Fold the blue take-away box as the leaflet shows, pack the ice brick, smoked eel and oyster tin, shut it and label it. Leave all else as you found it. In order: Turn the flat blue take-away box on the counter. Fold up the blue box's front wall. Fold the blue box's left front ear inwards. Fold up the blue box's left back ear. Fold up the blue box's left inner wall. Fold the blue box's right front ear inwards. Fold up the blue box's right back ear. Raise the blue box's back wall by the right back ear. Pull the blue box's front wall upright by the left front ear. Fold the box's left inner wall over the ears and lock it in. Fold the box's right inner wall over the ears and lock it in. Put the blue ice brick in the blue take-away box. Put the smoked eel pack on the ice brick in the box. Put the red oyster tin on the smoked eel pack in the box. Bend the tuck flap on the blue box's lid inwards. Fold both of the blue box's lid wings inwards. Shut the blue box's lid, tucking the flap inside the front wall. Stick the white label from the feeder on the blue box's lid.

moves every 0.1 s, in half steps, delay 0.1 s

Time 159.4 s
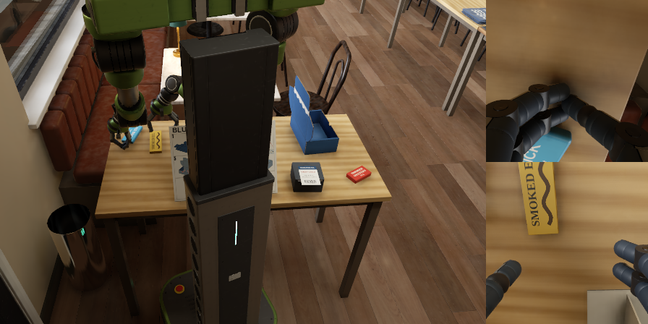C540 R420759609496599509598502519085t500448646i512551647m488550647e508706554 L370789617499600507401500486000t500504644i512494646m488496646e411695541

R439576575505504498500 L484428494507526501500t500543502i500460502m500462502
R438578577506504499500 L489448496504520500500i500468500m500461499
R443574573506504499500 L495470498t500527497i500475497m500473497
R460552553 L499488498m500485497
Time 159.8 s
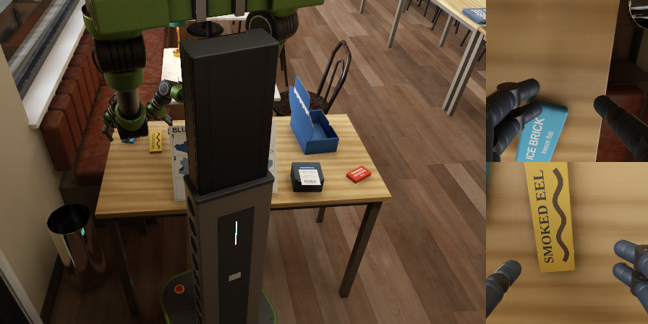C540 R411772621498599512599500517085t500448646i512551647m488550647e496701564 L367779616500599511400500500061t500540648i512461649m488463649e412700531

hold
Li500497500
hold
hold
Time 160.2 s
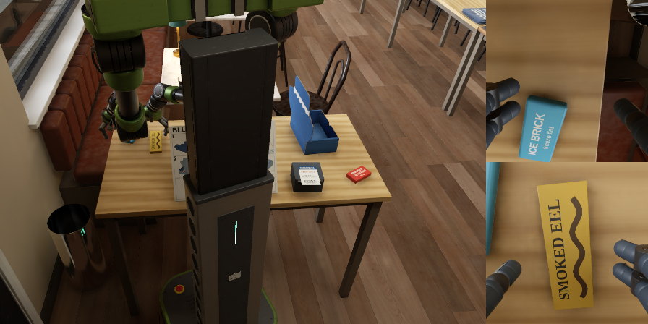C540 R405779628498599513599500516085t500448646i512551647m488550647e487695572 L367777616501599511400500502087t500553645i512449646m488449646e412700530

hold
hold
hold
L501500502
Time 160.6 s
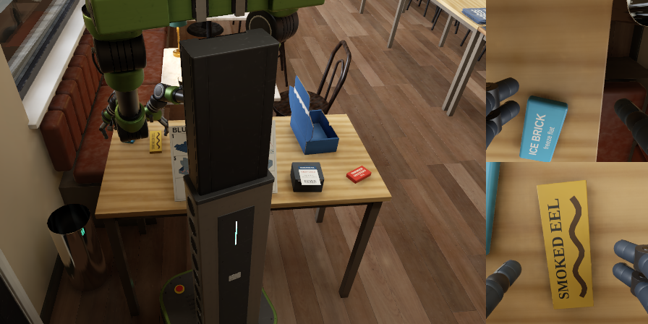C540 R406779628498599513599500516085t500448646i512551647m488550647e488695572 L367777616501599511400500502088t500553645i512448647m488448646e412700531

R501498497
hold
hold
hold
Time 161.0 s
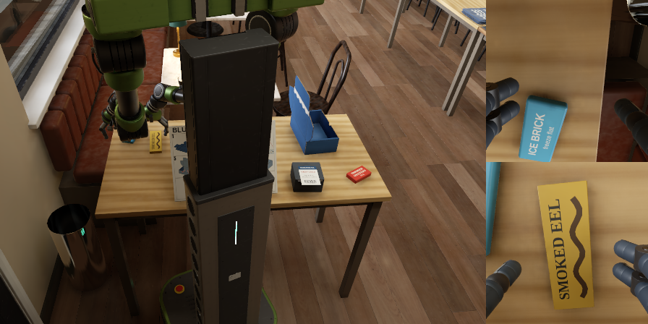C540 R405779628498599513599500516085t500448646i512551647m488550647e488695571 L367778616501599511400500502088t500553645i512448647m488448646e412700531

R502528499t500504500i500496500m500496500
R502556499502498499500i500495500
R504566498t500504500i500495500m500496500
R504550498t500499500i500499500m500500499
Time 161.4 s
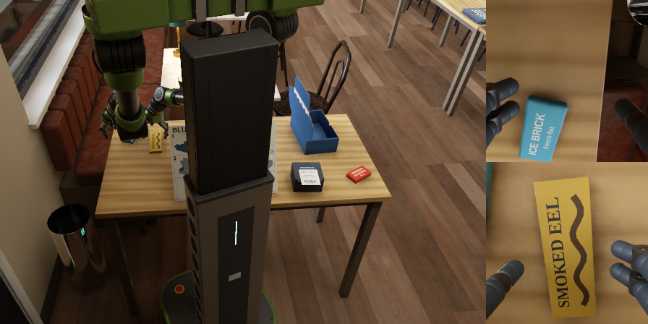C540 R405784628498599514599500516079t500451646i512547647m488547647e486694573 L367778616501599511400500502088t500553645i512448647m488448646e412700531

R503528497t500504500i500497500m500497500
R503512497t500503500
Rt500504500i500497500m500497500
Rt500501500i500499500m500499500
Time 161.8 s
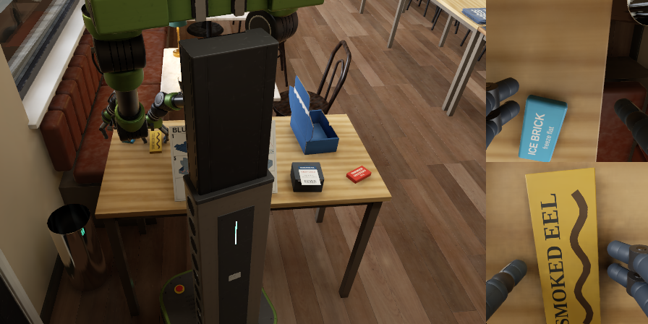C540 R405790628498599514599499517073t500454646i512545647m488545647e482690576 L367778617501599511400500502088t500553645i512448647m488448646e412700531

hold
Rt500504500i500496500m500496500
Ri500495500m500495500
Rt500505500i500495500m500495500
Rt500505500i500495500m500495500
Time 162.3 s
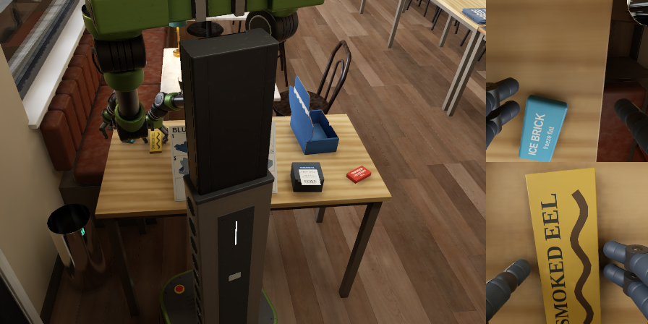C540 R405790628498599514599500517066t500458646i512541647m488541647e482690576 L367778616501599511400500502088t500553645i512448647m488448646e412700531

Rt500505500i500495500m500495500
Rt500505500i500495500m500495500
Rt500505500i500495500m500495500
Rt500505500i500495500m500495500
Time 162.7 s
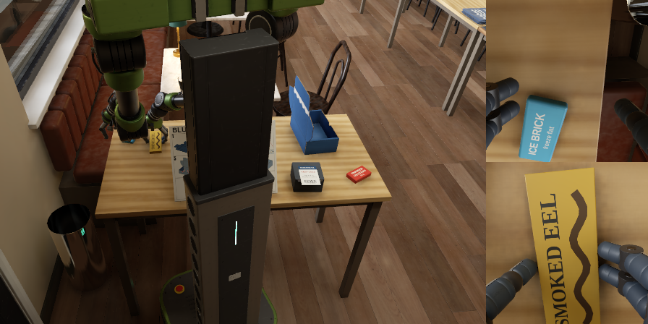C540 R405790628498599514599500517055t500464646i512536647m488536647e482690576 L367778616501599511400500502088t500553645i512448647m488448646e412700531

Rt500501500i500499500m500495500
Rt500503499i500498500m500498500
Rt500508498i500495499m500495499
Rt500512497i500492498m500493498
Ri500491498m500492498
Rt500511498i500491499m500491499
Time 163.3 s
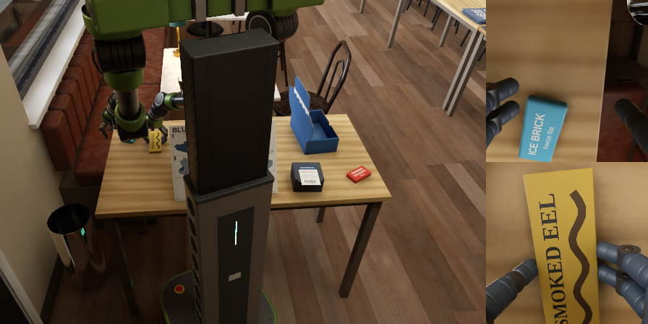C540 R405790628498599514599499517050t500467645i512534646m488534646e482690576 L367778616501599511400500502088t500553645i512448647m488448646e412700531

Rm500491499
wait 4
R503496497
hold
hold
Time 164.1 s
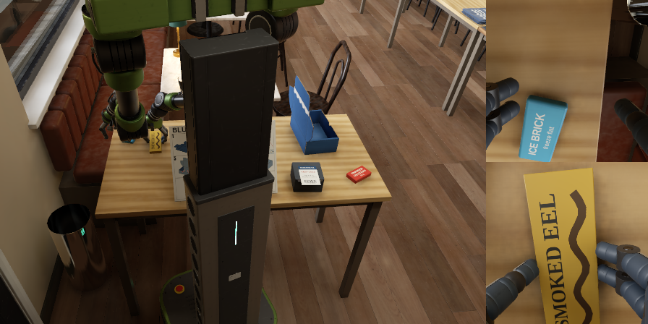C540 R405790628498599514599499517050t500467645i512534647m488534647e482690576 L367778616501599511400500502088t500553645i512448647m488448646e412700531

hold
hold
R511452500496488500500 L517490538504508500500
R523408499491474500500 L531482580506518499500
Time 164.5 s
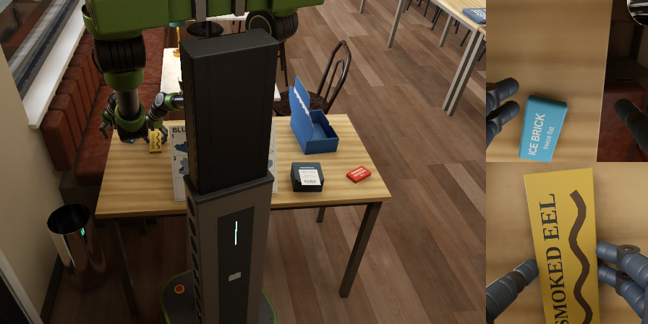C540 R406789628498599514599499517050t500467645i512534647m488534647e482691576 L367778617501599511400500502088t500553645i512448647m488448646e412700531

R550378500488460497500 L544472616509526500500
R574376498484450494500 L546472620509526500500
R590382500483444492500 L536478587507520501500
R589392498485444491500
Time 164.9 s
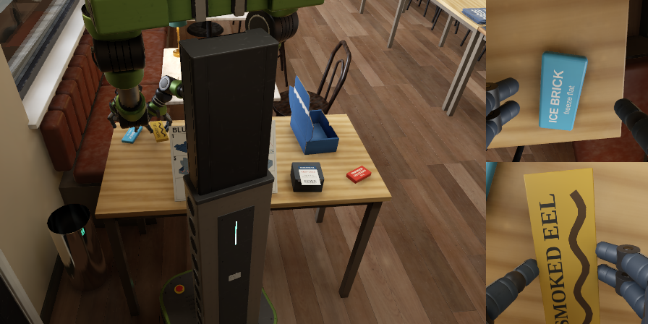C540 R413771628497600507592500538050t500467645i512534647m488534647e491696572 L373774634502599515401500515088t500553645i512448647m488448646e412695541

R566424497489460494500 L507494512502504499500
R538458497493478494500
L499496498
hold
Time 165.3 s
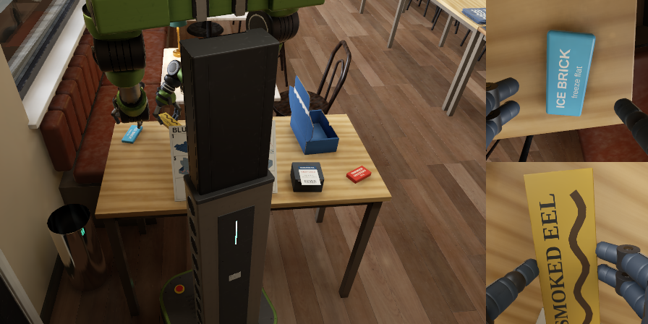C540 R423759627500600501582500557050t500467645i512534647m488534647e496698573 L375773638503599516402500518088t500553645i512448647m488448646e412692545

hold
hold
hold
R501498497
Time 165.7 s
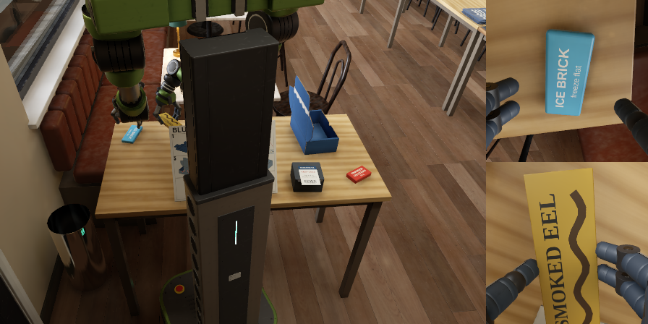C540 R423759628501600500582500557050t500467645i512534647m488534647e496698573 L375773638503599516402500518088t500553645i512448647m488448646e412692546

L502498495
hold
R499498498
L501496497
hold
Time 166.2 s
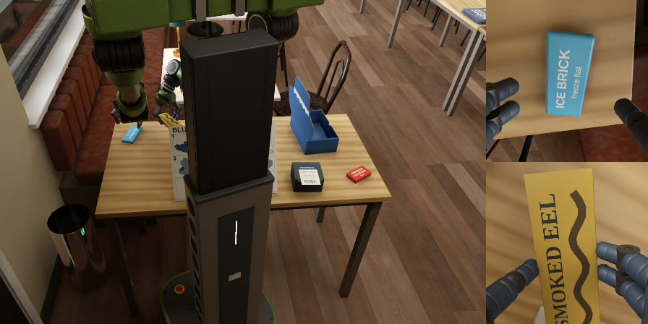C540 R423759627501600500582500557050t500467645i512534647m488534647e496698573 L375773638503599516402500518088t500553645i512448647m488448646e412692545

R501498497
Ri500490498
R501502497 L501502497
R501514497e497514503 L501514497e498512505
R502526499e497526503 L501526497e498524505
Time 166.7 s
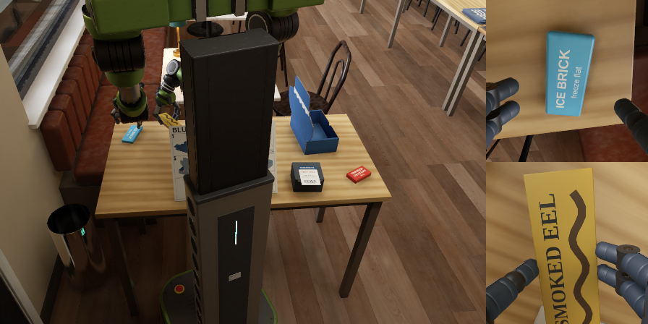C540 R423760627501600500582500557050t500467645i512533647m488533647e496698573 L375773638503599516402500518088t500553645i512448647m488448646e412692545

R502530499e499534503 L501530497e500532504
R502520499e499524503 L502520499e500522504
hold
hold
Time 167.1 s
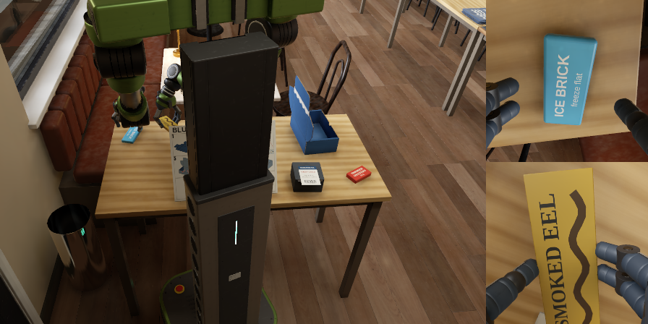C540 R423764628500600500582500557050t500467645i512533647m488533647e496702573 L375778638503599516402500518088t500553645i512448647m488448646e412697545

hold
L500532496t500497500i500502500m500503500
L500562496t500495500i500504500m500506500
L500572496498500501500t500495500i500504500
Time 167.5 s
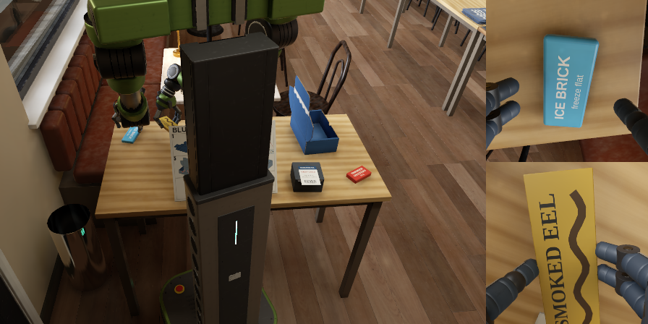C540 R423764627500600500582500557050t500467645i512533647m488533647e496703573 L375780637503599516402500518086t500552645i512449647m488450646e412697546

L503556497t500496500i500505500
L503530497t500497500i500502500m500503500
Lt500493500i500505500m500506500
Lt500499500i500501500m500501500
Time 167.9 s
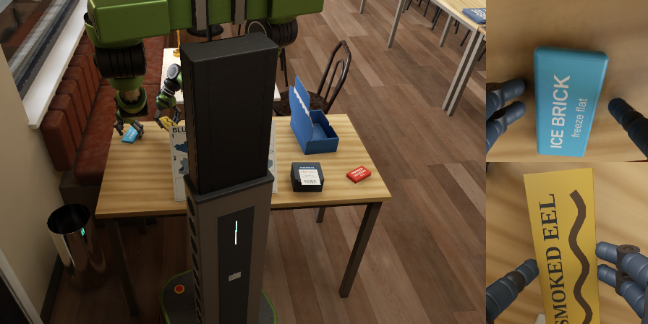C540 R423765628501600500582500557050t500467645i512533647m488533647e496703573 L375790637503599515402500518076t500547645i512453647m488455646e410692552

Lm500499500
Lt500496500i500504500m500504500
Li500505500
Lt500495500m500505500
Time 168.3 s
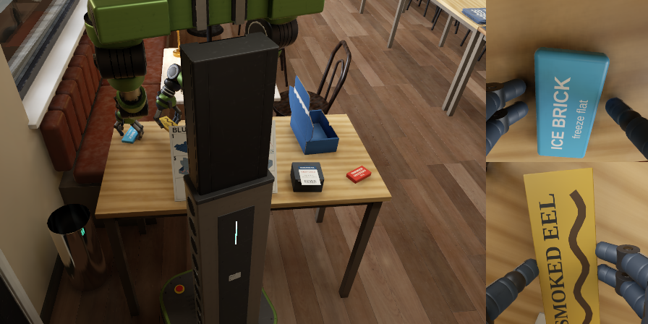C540 R423764627501600500582500557050t500467645i512533647m488533647e496703573 L375790637503599515402500518070t500544645i512455647m488458646e410692552

Lt500495500i500505500m500505500
Lt500495500i500505500m500505500
Lt500495500i500505500m500505500
Lt500495500i500505500m500505500
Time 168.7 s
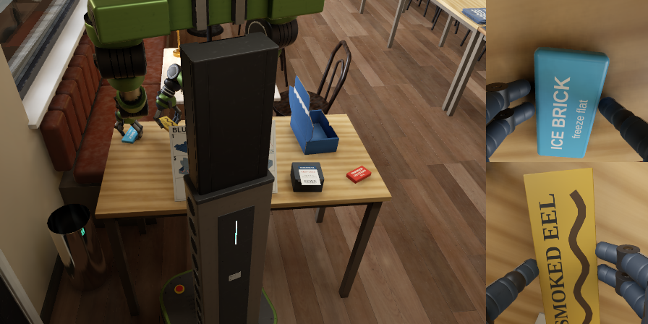C540 R423764627500600500582500557050t500467645i512533647m488533647e496703573 L375790637503599515402500518059t500538645i512459647m488463646e410692552

Lt500500501i500505500m500500501
Lt500501500i500505500
Li500505500
Li500505500m500501499
Li500505500
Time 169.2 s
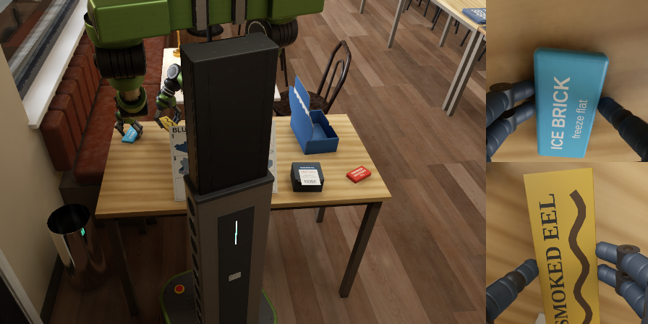C540 R423764627501600500582500557050t500467645i512533647m488533647e496703573 L375790637503599515402500518057t500538646i512464647m488463647e410692552

Lt500497500i500501500m500502500
Lt500492499i500504500m500505500
Lt500488498i500507499m500508499
Li500509499m500509499
Lt500489498i500510498m500510498
Lt500489498i500511498
hold
Li500510499
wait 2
L499464487498498501500
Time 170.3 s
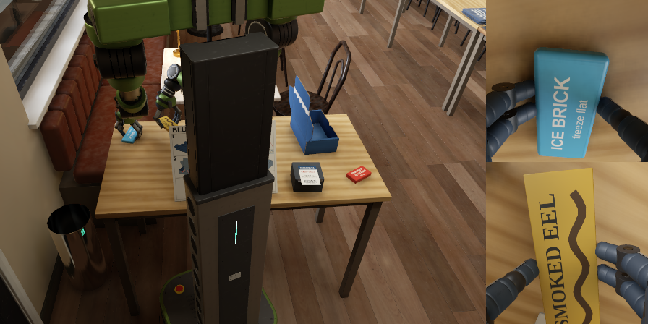C540 R423764627501600500582500557050t500467645i512533647m488533647e496703573 L375790637503599515402500518053t500535645i512465646m488465647e410692552

L499430477496494502500
L496408451495492502500
L494408422490488502500
L492418397487486501500
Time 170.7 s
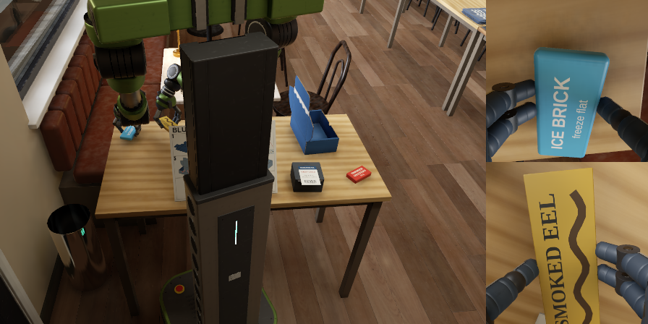C540 R423765628501600500582500557050t500467645i512533647m488533647e496703573 L374782634502599513401500515053t500535645i512465647m488465647e412698545

L489424385485484500500
L489430380485484500500
L488434378483484501500
L492448401487488499500
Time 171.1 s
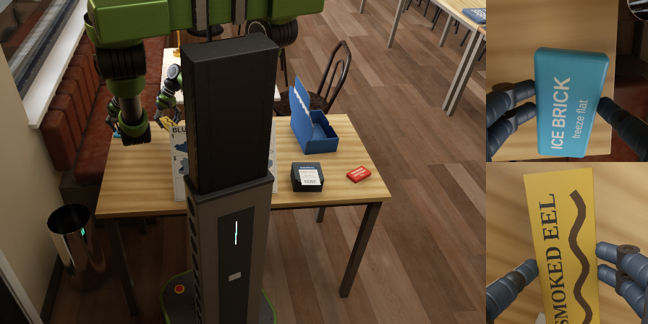C540 R423764627501600500582500557050t500467645i512533647m488533647e496703573 L372769617500600506400500507053t500535645i512465647m488465647e415706529

L495468439491492500500
hold
hold
hold
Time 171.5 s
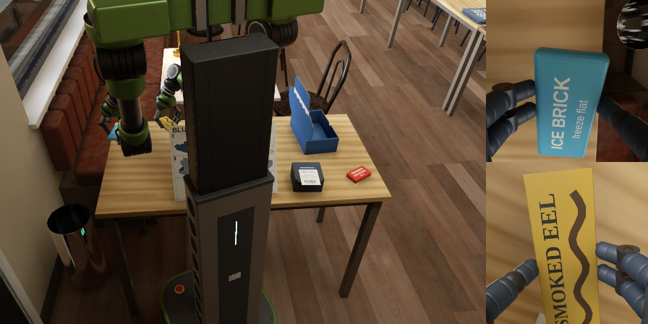C540 R423764627501600500582500557050t500467645i512533647m488533647e496703573 L371762604500600501400500502053t500535645i512465647m488465647e416709521

hold
hold
hold
B498500503
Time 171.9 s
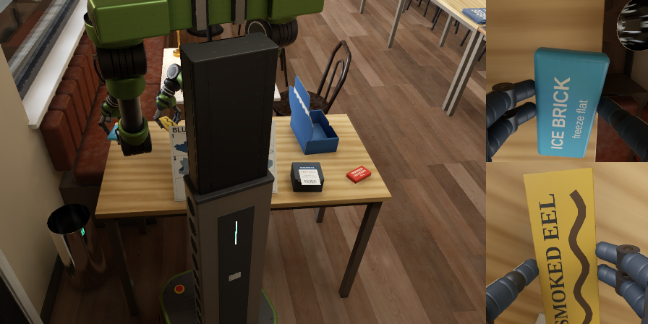C540 R423765627501600500582500557050t500467645i512533647m488533647e496703573 L371762604500600500400500501053t500535645i512465647m488465647e416709522

B494500510
R501498497 B488500521
B482499532
L501496493 B476499542
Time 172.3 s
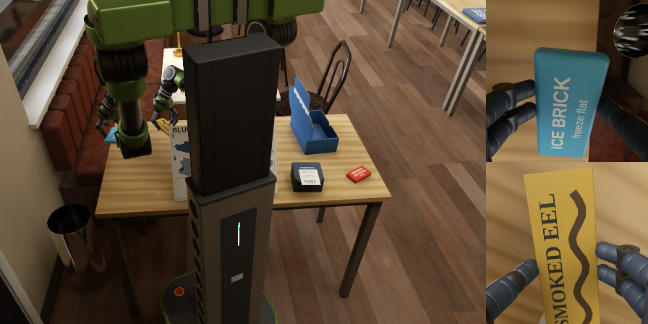C540 R419765622500600500579500561050t500467645i512533647m488533647e495703571 L368763597500600500400500497053t500535645i512465647m488465647e416709517

B471499551
B467498560
B464497567
B461497573
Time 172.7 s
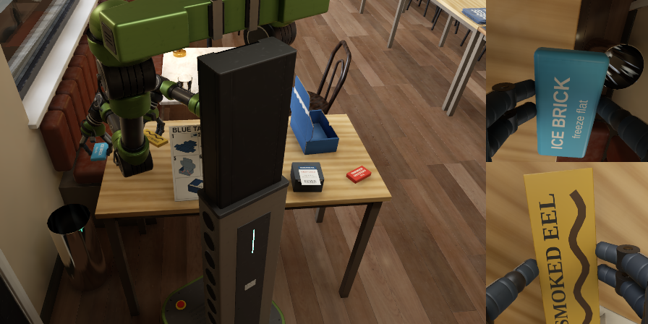C540 R407765599501600500569499573050t500467645i512533647m488533647e490703562 L360762566500600500402500482053t500535645i512465647m488465647e420709497

B458497577
Rt500510499m500490498 B456497580
B455497581
B455497582
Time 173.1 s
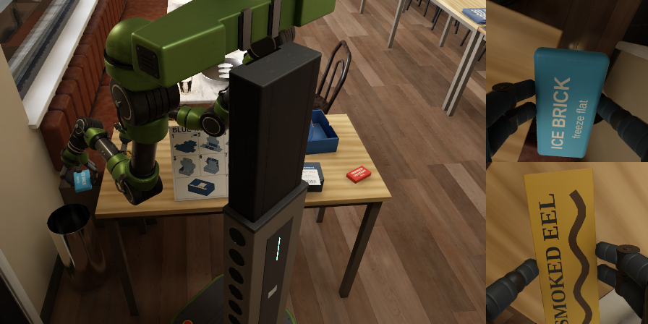C540 R396765564501600500550499586050t500466645i512533647m488533646e485703547 L358762521500600500408500460053t500535645i512465647m488465647e431709468

B456496581
B457496578
B460497573
B463498568
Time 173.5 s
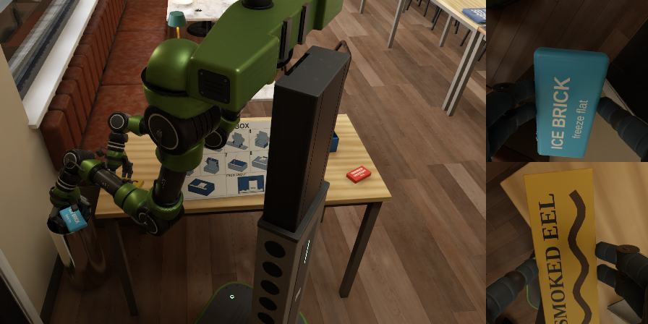C540 R393765525501600501529499596050t500466646i512533646m488533646e483703530 L366762475500600500420500439053t500535645i512465647m488465647e450709441

B467498561
B471498553
B476499543
B481500534
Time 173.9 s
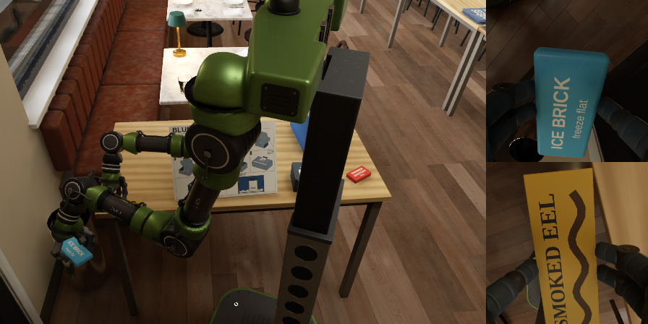C540 R397764498500600501512499599050t500466646i512533646m488533646e485702517 L379762443500600500432500427053t500535645i512465647m488465647e468709423

B487500523
B493500513
B497500504
B496499501
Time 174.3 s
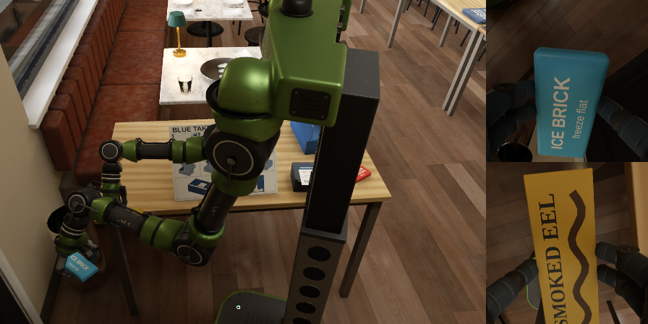C540 R399764488500600501506499600050t500466646i512533646m488533646e486702512 L385762433500600500437500423053t500535645i512465647m488465647e477709417

B491498502
B484498504
B478498505
B473497507
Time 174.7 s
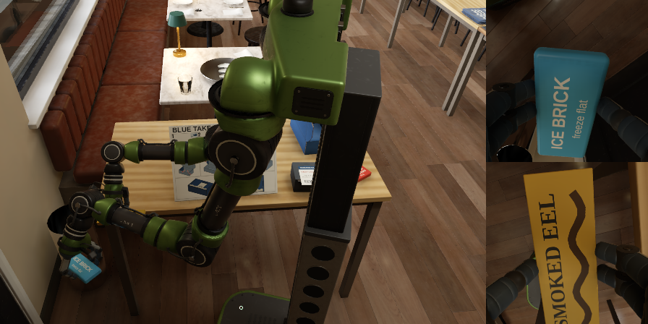C540 R403765487501600500505500600050t500466646i512533646m488533646e490703511 L389763432500600500437500422053t500535645i512465647m488465647e481709416

B469496509
B464495510
B459494510
B455493511
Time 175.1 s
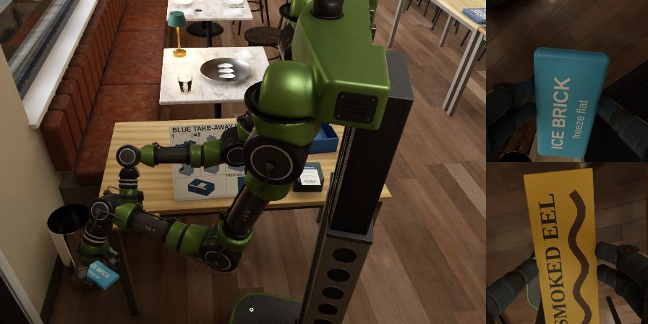C540 R417765482500600501503499600050t500466646i512533646m488533646e501703508 L404762426500600500439500421053t500535645i512465647m488465647e495709413

B451493513
B447493514
B443492515
B440491516
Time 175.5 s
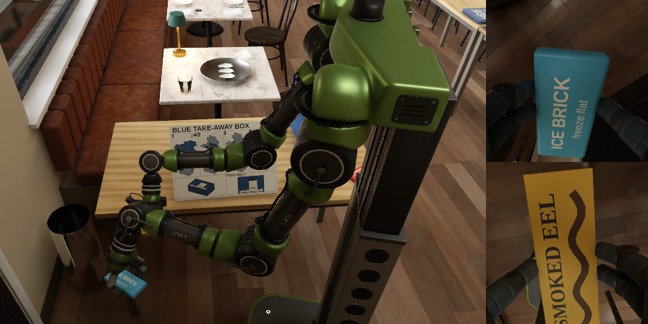C540 R437765476500600500499500600050t500466646i512533646m488533646e520703505 L427762419500600500442500418053t500535645i512465647m488465647e517709410

B436491517
B433491518
B431490518
B430489519
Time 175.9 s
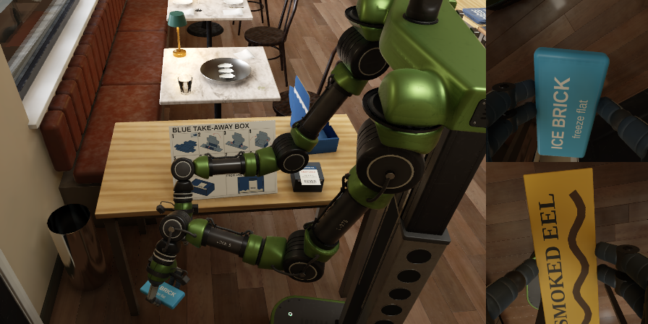C540 R464765468500600501494499600050t500466646i512533646m488533646e545703502 L456762411500600500447500415053t500535645i512465647m488465647e547709407

B428489519
B426489519
B425489519
B424489520
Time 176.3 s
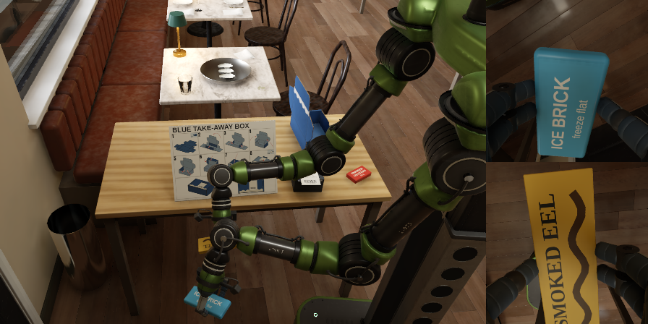C540 R494765461500600501488499599050t500466646i512533646m488533646e573703500 L490762404500600500451500413053t500535645i512465647m488465647e580709405

B424489521
B424489520
B425489520
B426489519
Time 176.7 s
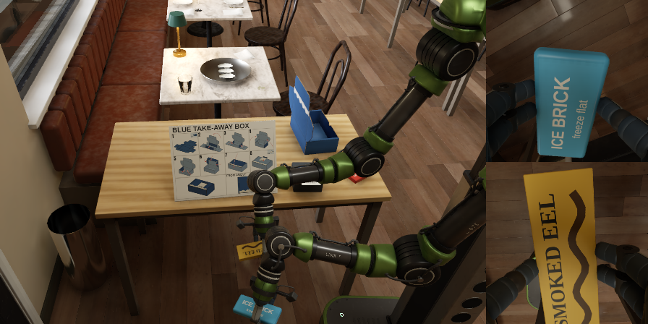C540 R527765456500600501482499598050t500466646i512533646m488533646e603703499 L526762399500600500457500410053t500535645i512465647m488465647e615709405

B428489519
B429490519
B431490519
B433491518
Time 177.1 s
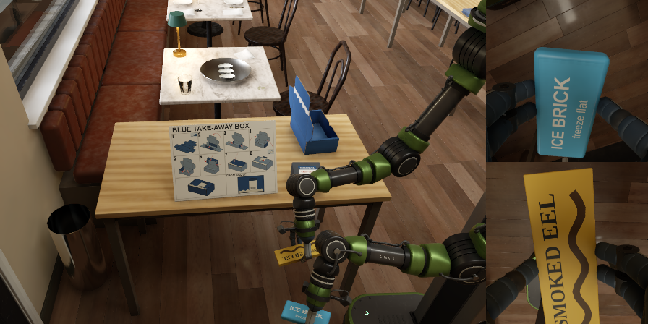C540 R558765453500600501477500597050t500466646i512533646m488533646e631702500 L560762396500600500462500408053t500535645i512465647m488465647e649709407

B436491516
B439491515
B443491515
B447492515
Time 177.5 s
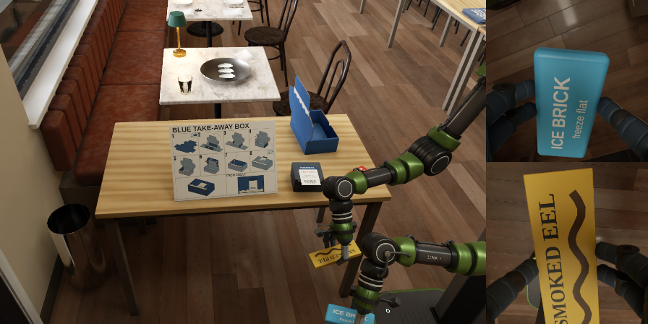C540 R585764452500600501472499596050t500466646i512533646m488533646e656702503 L590762395500600500466500406053t500535645i512465647m488465647e679709410

B451493513
B455494512
B459495511
B464495510
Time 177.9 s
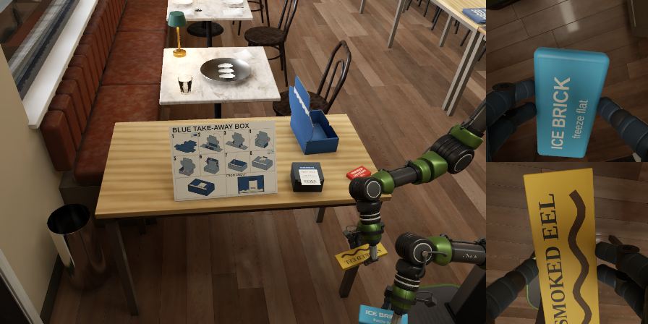C540 R605765452500600501468500595050t500466646i512533646m488533646e676702505 L613762395500600500470500405053t500535645i512465647m488465647e702709414

B469496508
B474497507
B478497505
B484498504
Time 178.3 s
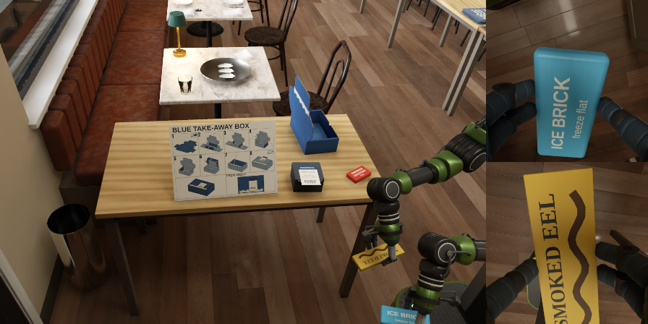C540 R618764452500600501466500594050t500466646i512533646m488533646e688702507 L627762395500600500472500404053t500535645i512465647m488465647e717709417

B490499503
B495499501
hold
hold
